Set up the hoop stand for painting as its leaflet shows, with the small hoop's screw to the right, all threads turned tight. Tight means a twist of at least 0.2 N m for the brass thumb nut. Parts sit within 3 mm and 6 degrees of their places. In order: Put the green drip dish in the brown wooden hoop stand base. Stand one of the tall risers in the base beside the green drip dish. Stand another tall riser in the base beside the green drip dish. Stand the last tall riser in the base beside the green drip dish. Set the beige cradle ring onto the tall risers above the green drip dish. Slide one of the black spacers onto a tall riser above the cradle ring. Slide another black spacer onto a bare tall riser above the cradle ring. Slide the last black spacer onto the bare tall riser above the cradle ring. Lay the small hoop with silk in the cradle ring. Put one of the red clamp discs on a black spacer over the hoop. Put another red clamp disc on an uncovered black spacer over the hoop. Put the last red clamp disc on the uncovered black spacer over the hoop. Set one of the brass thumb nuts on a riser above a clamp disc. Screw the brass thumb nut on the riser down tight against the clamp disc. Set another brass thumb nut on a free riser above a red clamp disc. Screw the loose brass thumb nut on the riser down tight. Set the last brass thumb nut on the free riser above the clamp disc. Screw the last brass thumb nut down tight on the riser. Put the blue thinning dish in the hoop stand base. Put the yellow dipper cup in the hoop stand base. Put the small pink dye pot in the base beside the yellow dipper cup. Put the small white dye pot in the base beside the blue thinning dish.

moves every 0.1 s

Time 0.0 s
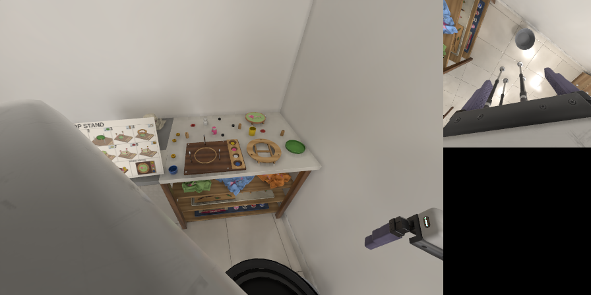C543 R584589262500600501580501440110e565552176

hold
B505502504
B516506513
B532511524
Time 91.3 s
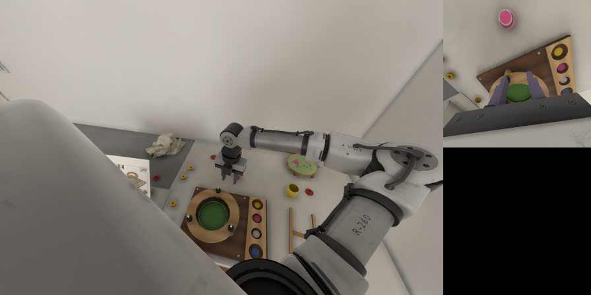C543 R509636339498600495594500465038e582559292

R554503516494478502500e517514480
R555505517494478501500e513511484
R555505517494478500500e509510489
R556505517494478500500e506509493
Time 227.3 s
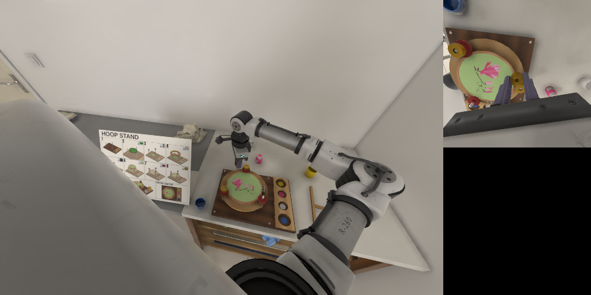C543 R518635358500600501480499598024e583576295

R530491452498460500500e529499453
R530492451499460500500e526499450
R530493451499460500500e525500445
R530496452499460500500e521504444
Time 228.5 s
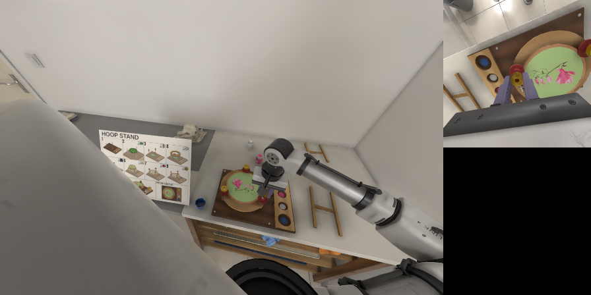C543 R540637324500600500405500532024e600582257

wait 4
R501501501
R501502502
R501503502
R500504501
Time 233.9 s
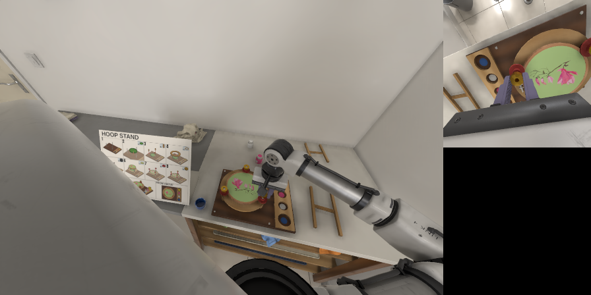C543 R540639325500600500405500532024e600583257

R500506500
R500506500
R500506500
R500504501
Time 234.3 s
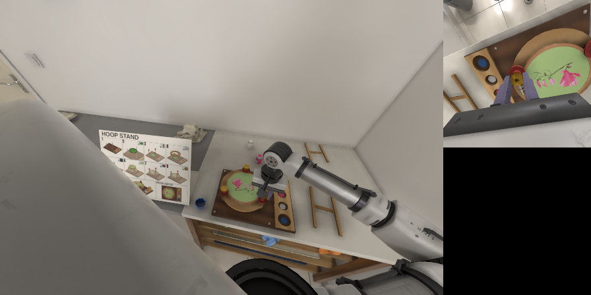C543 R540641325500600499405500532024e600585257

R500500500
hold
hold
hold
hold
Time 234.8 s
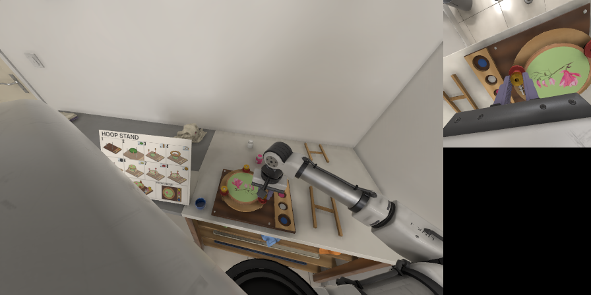C543 R540641325500600500405500532024e600585257

hold
R500500501501522500500
R500500501501544500500
R500500501501557500500e500499500
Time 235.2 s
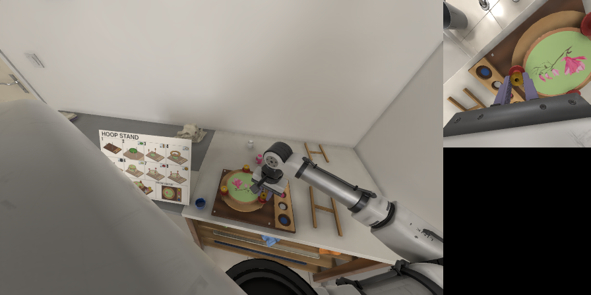C543 R540641325500600500418500558024e600585257

R499500501501558499500
R499500501501558499500
R499500501502557500500
R499500501502557500500e500499499
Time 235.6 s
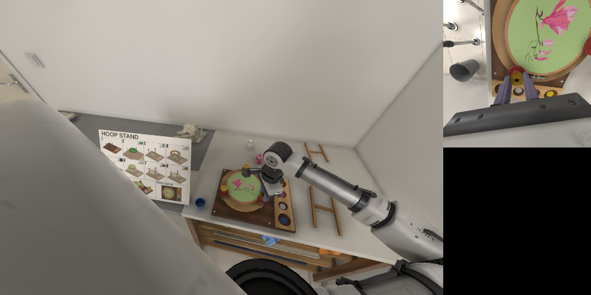C543 R540641324500600499494501600024e600585257

R499500502502557500500
R499500502501558500500
R499500502501558500500e500500501
R499500503502558500500
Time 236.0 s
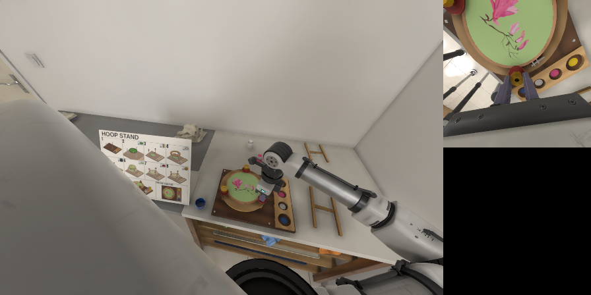C543 R540641324500600499567501574024e600585257

R499500503502557499500
R499500503502557499500
R500500503502558499500e499500502
R500500503502558499500
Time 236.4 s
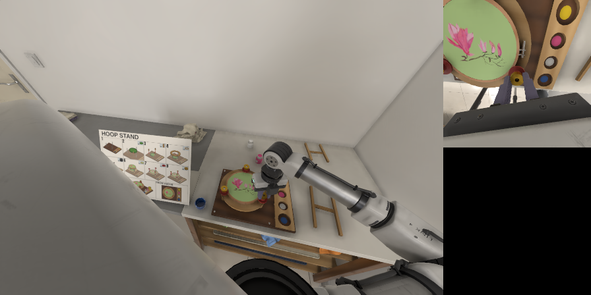C543 R540641324500600499600500504024e600586257

R500500503502558499500e500500500
R500500503502558499500
R500500503502558499500e500500500
R501500503502557499500
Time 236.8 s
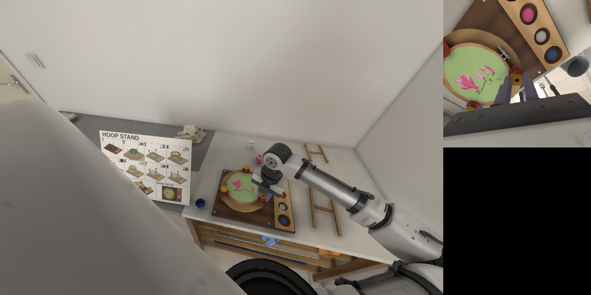C543 R540642324500600499572499431024e600587257

R501500503502557499500e500499500
R501500503502558499500
R501500503502558499500e499499502
R501500503501558499500
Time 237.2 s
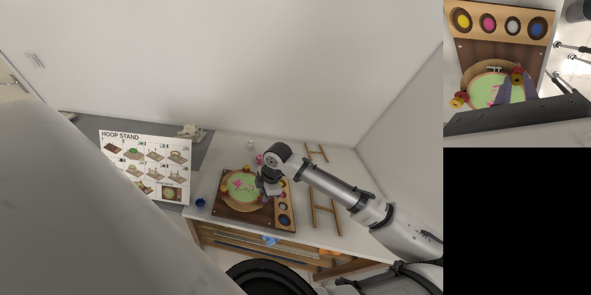C543 R540641324500600499502499400024e600586257

R501500502501554499500
R501500502501536499500
R501500502501515499500
hold
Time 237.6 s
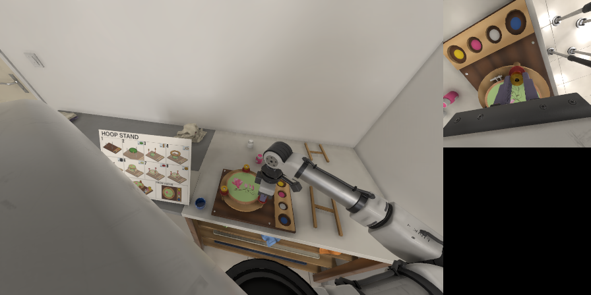C543 R540641325500600499461499408024e600587257

hold
R500500500500500500500
hold
hold
hold
R500500500500500500511
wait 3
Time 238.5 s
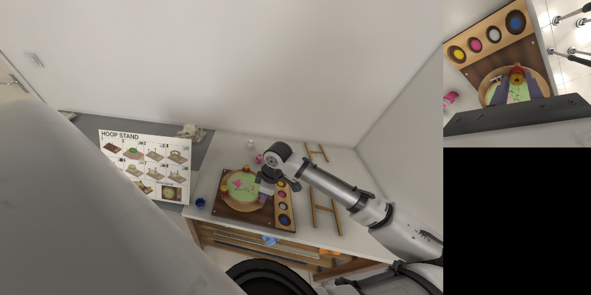C543 R540641324500600499461499408035e600587257

R500500500500498500500
R501500501501481499500
R501500501501459500500
R501500501500444500500e501498498
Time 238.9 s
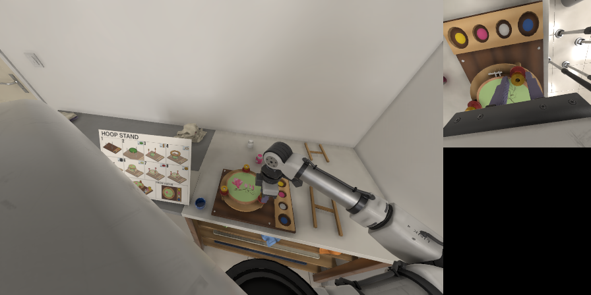C543 R540641325500600500486500401035e600587257

R501500500499440500500
R501500500499439500500
R500500500499439500500e500500500
R500500500499439500500
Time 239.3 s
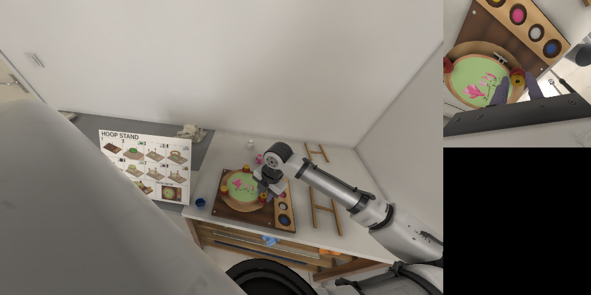C543 R540641325500600500572500431035e600588257

R500500500499439500500e500495501
R500501499499439500500
R500500500499439500500
R500500500499439500500e500500500
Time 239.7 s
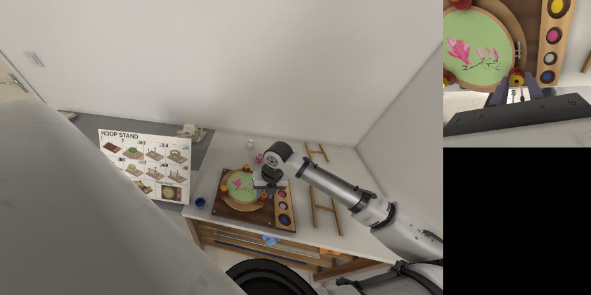C543 R540640325501600500600499509035e600586257

R500500500499440500500
R500500500499440500500e500496500
R500501500499439500500
R500500500499439500500
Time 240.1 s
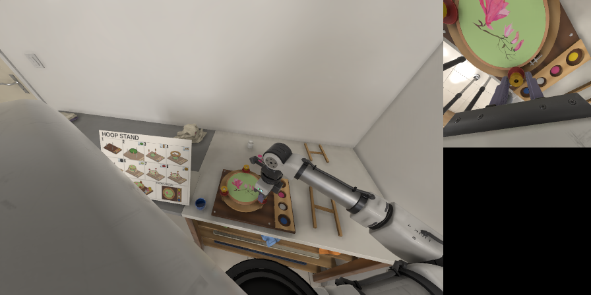C543 R540642325501600500560500580035e600586257

R500500500499439501500
R500499500499439501500e500497500
R500500500499439500500
R500500500500440500500
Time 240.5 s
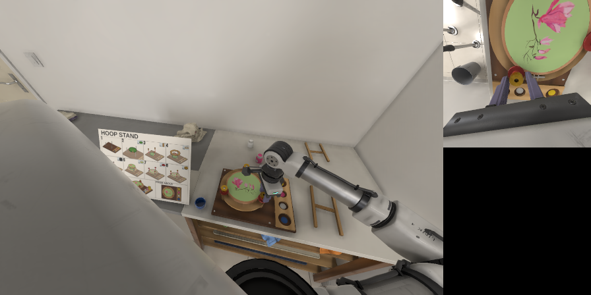C543 R540640325500600500479500598035e600585257

R500499500499440500500e501499499
R500500500499439500500
R500500500499439500500e501497499
R500501500499439500500
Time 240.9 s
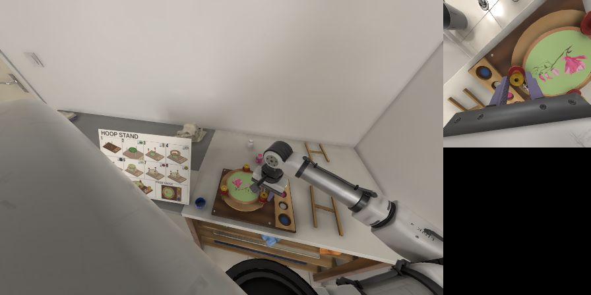C543 R540640325500600500413500550035e600585257

R500500500499439500500
R500500500499439501500e501499498
R500500500499441501465
R500500500500459500500
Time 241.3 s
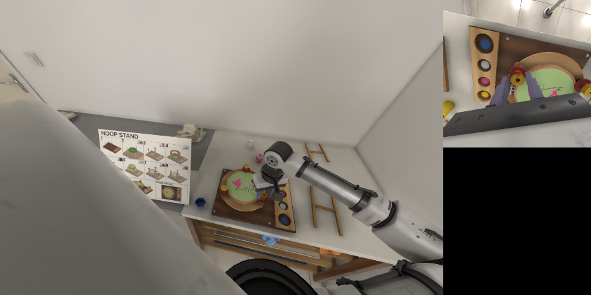C543 R540640325500600499405500470035e600584257

R500500500500481500500
hold
hold
hold
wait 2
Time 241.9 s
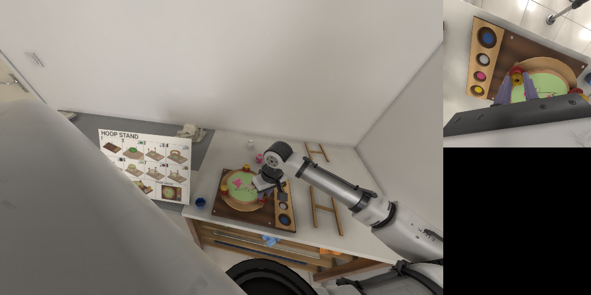C543 R540640325500600500407500462024e600585257

R501500500500522499500
R501500500501544499500e500497500
R501500500501556500500
R501500500501557499500
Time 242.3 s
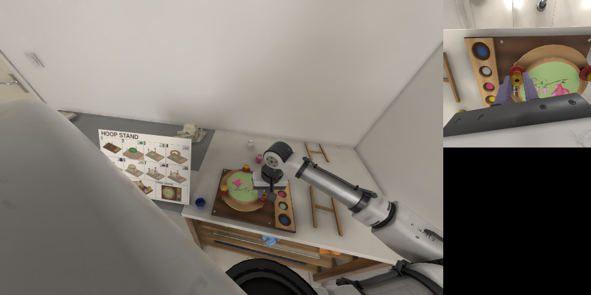C543 R540641325500600500400500509024e600585257

R501500500501557499500e500500500
R501500500501556499500
R500500500501556499500e501498499
R500500500501557499500
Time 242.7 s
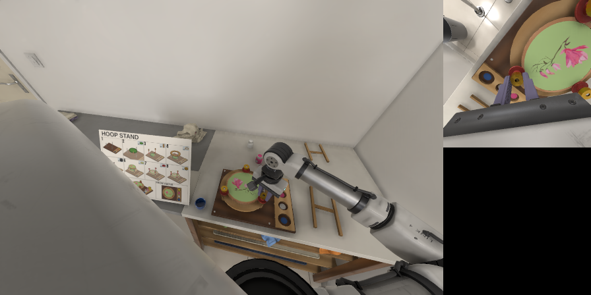C543 R540641325500600500436500577024e600586256

R500500500501557500500e499500501
R500500501501556500500
R500500501501556500500e500500500
R500500501501556500500
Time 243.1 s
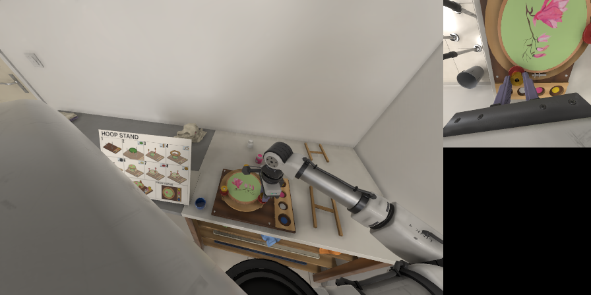C543 R540641324500600499509501600024e600586257

R500500501501557499500e500498501
R500500501501557499500
R500500502502557499500
R500500502502556499500e500502500
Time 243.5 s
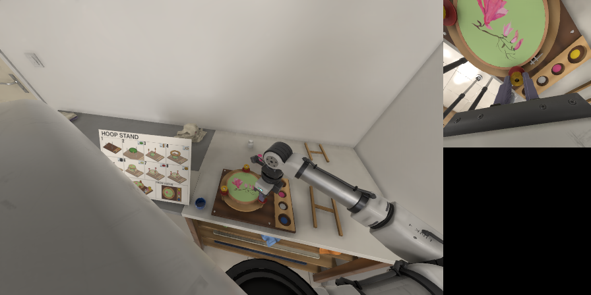C543 R540641324500600499570501571024e600586257

R500500502502556499500
R500500502502557499500e500500500
R501500502502557499500e500498500
R501501502502557499500
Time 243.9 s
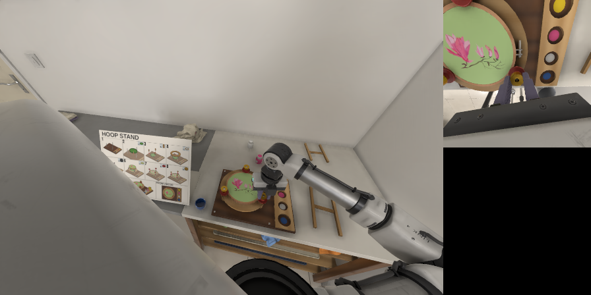C543 R540642324500600499600500500024e600587257

R501501502502556499500
R501501502501556499500e501500499
R501501502501557499500
R501501502501557499500
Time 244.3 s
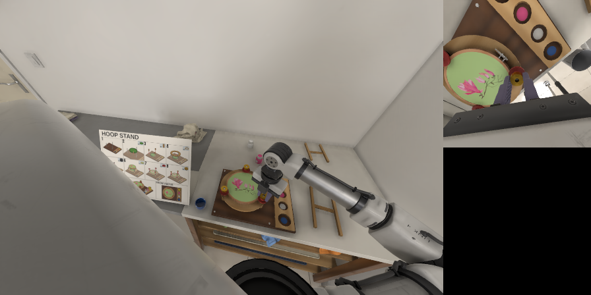C543 R540642324500600499564499423024e600587257

R501501502501557499500e500499501
R502501502502556499500
R502501501502556499500
R502501501501553499500
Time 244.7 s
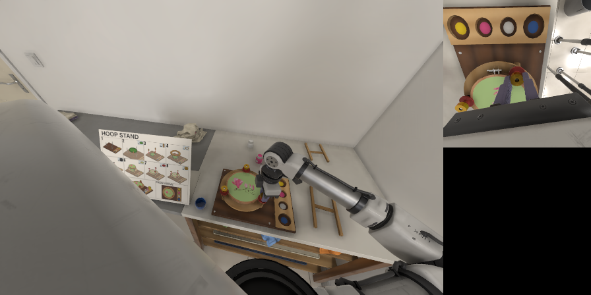C543 R540641324500600499491499400024e600588257

R502500501501535499500
R501500501501515499500
hold
hold
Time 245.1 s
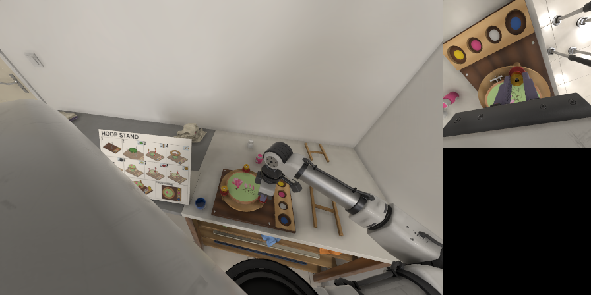C543 R540641324500600499461499408024e600589257

R502500501500500499511
hold
hold
hold
hold
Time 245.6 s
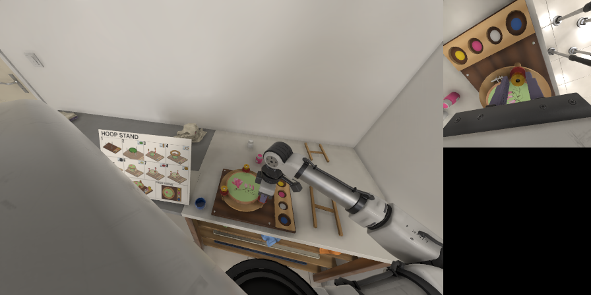C543 R540641325500600499460500408035e600588257

hold
R499500500500495500500e501497499
R500500500500476500500e500495500
R500500500500455500500
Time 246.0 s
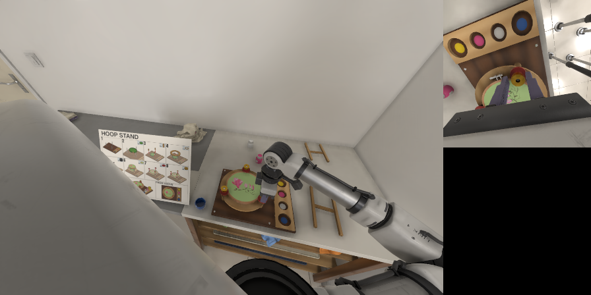C543 R540641325501600500472500404035e600587257

R500500499499442500500
R500500499499439501500e499498500
R500500500499439501500
R500500500499440500500
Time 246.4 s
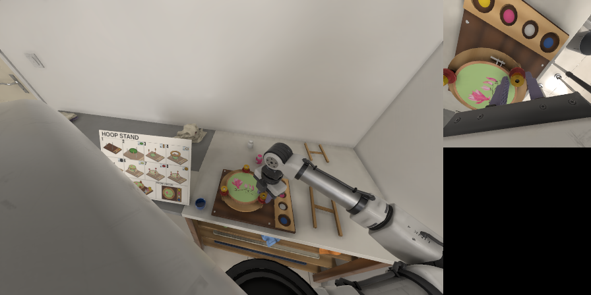C543 R540642325500600500551500414035e600588256

R500501500499440500500e500499501
R500500500499439500500
R500500500499439501500e501497498
R500500500499439500500
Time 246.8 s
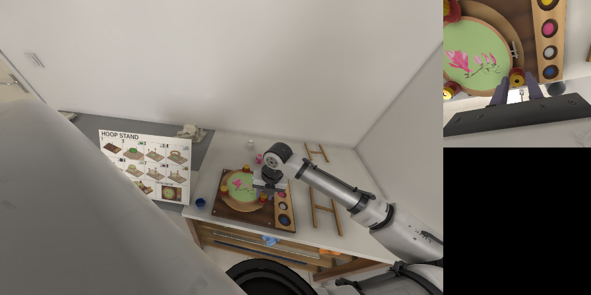C543 R540642325500600500600500491035e600587257

R501500500499439500500
R500500500499439500500
R500500500499440501500e500497500
R500500500499440500500
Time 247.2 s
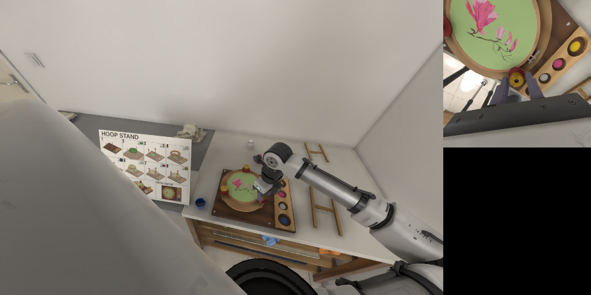C543 R540641325500600500573500569035e600586257

R500500500500439500500
R500500500500439500500e500498499
R500500500499439500500
R500500500499439500500
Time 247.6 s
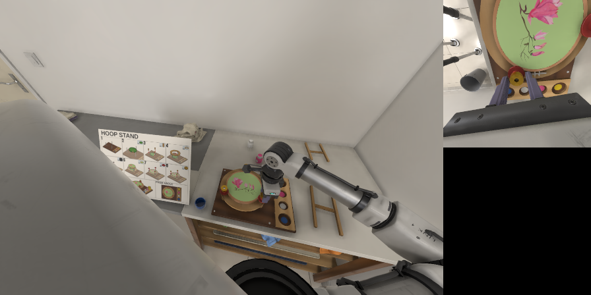C543 R540641325501600500496500600035e600585256

R500500500499439500500e500499500
R500500500499440500500
R500500500499440500500
R500500500499439501500e500500499
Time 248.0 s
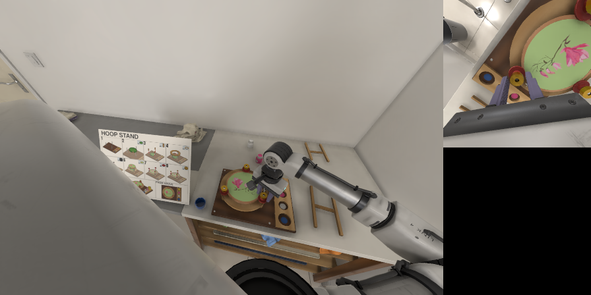C543 R540641325500600500423501564035e600585257

R500500500499439500500
R500500500499439500500
R500501500499439500500e501499499
R500500500499443501465
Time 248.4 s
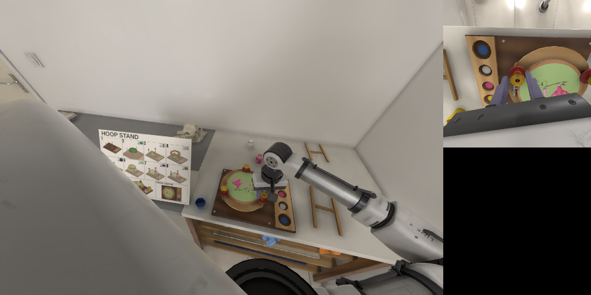C543 R540641325501600500401501485035e600585257

R500500500500463500500
R500499500500485500500
hold
hold
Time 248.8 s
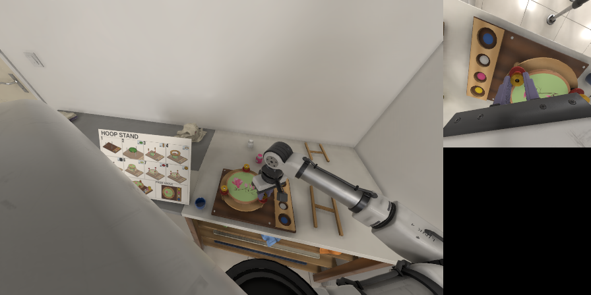C543 R540641324500600500407500463024e600585257

R501500500500500500500
hold
hold
R501500501500522500500e500499500
R501500501501544500500
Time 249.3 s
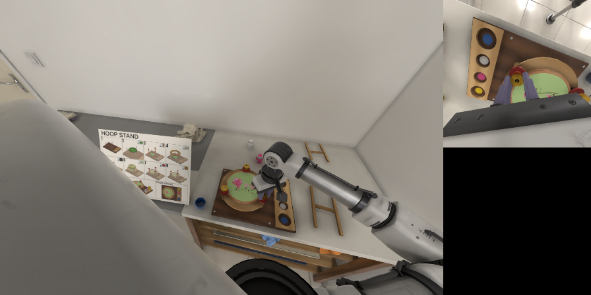C543 R540641324500600499404500471024e600585257

R501500501501556499500e501498499
R501500501501557499500
R501500501501557499500
R501500501501558499500e501499499
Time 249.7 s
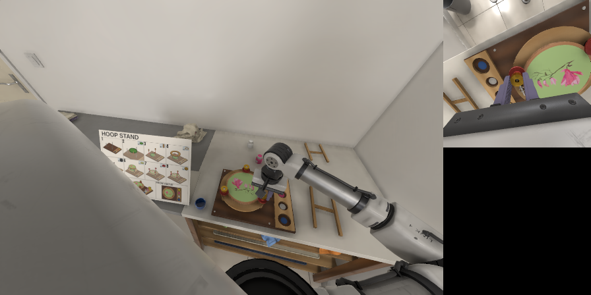C543 R540642324500600499407500537024e600586256

R501500501501558499500
R501500501501557499500
R501500501501557499500e500501500
R501500501501557499500
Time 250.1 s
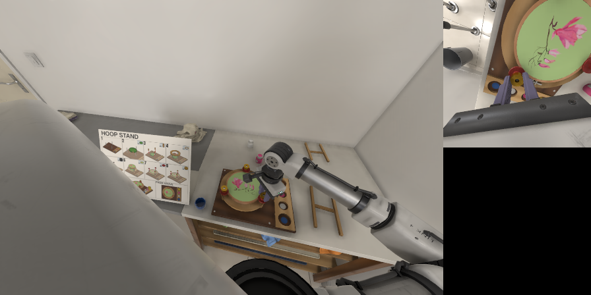C543 R540641324500600500470500595024e600586256

R501500501501558499500e500499500
R501500501501558499500
R501500501501557499500e501498499
R501500501501554499500
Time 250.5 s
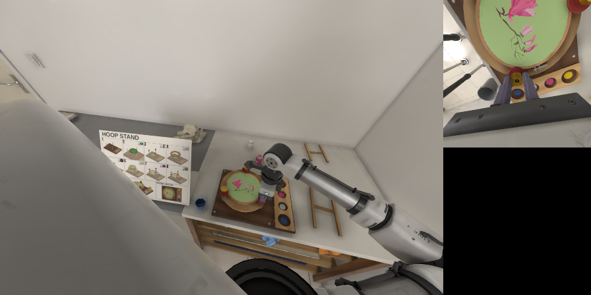C543 R540642324500600499547501588024e600587257

R501500501501542499500
R501500501501529499500
R501500501501521499500
R501500501501520499500
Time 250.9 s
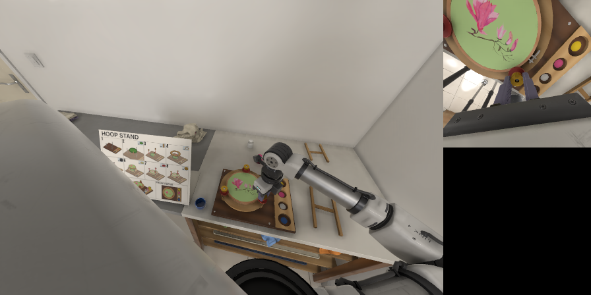C543 R540642324500600499581501558024e600587257

R501500501501519499500e500498500
R501500501501521499500
R501500501501533499500
R501501501501547499500e501499499
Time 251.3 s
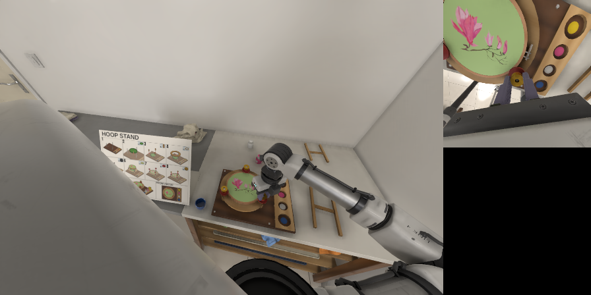C543 R540642324500600499596500528024e600588257

R501501501501555499500
R501501501501557499500
R501501501501557499500e500499500
R501501501501557499500
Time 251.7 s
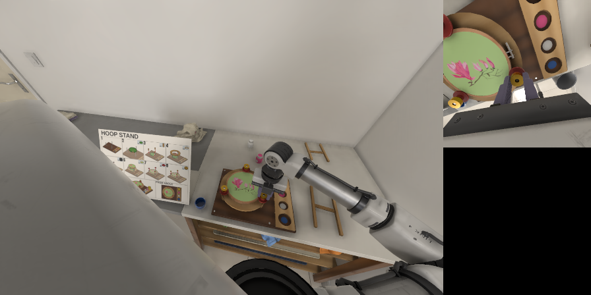C543 R540641324499600499588500453024e600587257

R501501501501557499500
R501501501501554499500
R501501501501542499500
R501501501501529499500e500498500
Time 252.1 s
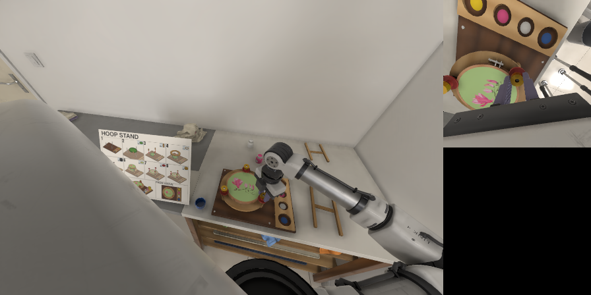C543 R540641324500600499536500407024e600588256

R501501501501521499500
R501501501500519499500
R501501501500519499500
R501501501501521499500
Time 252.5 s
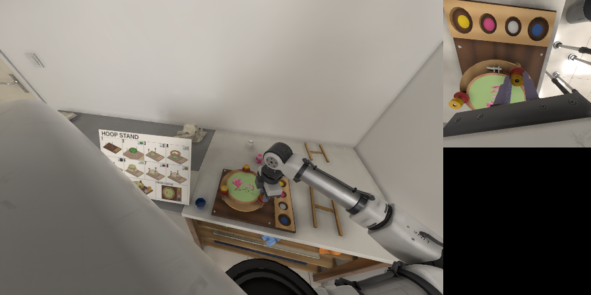C543 R540641324500600499509499400024e600588257

R501501501501533499500
R501501501501543499500e500501500
R501501501501533500500
hold
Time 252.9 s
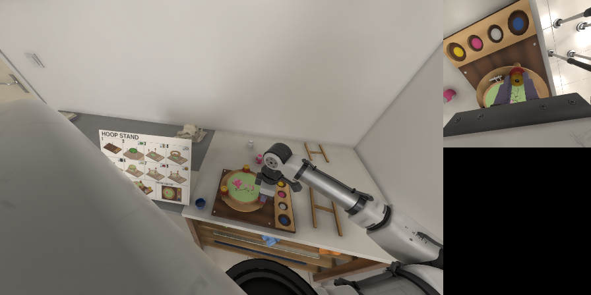C543 R540642324500600499463499407024e600589257

hold
hold
R500500500500500500500
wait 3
R500500500500500500511
hold
hold
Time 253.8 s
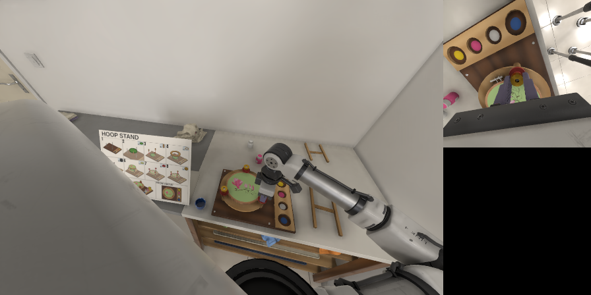C543 R540642324500600499460499408024e600589257

hold
hold
hold
R500500500500491500500
